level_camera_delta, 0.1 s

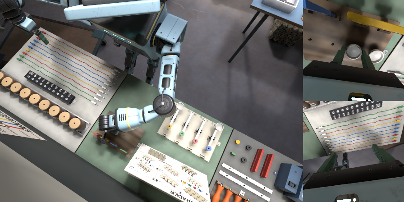R -575 726 569, 0 100 0, -88 0 48, 110. L -233 1071 162, 0 100 0, -87 0 49, 47. Base. Camera 1107, 0 95 31, 100 0 0

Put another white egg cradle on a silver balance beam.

R500500500 L500499500500500500490 B500500500
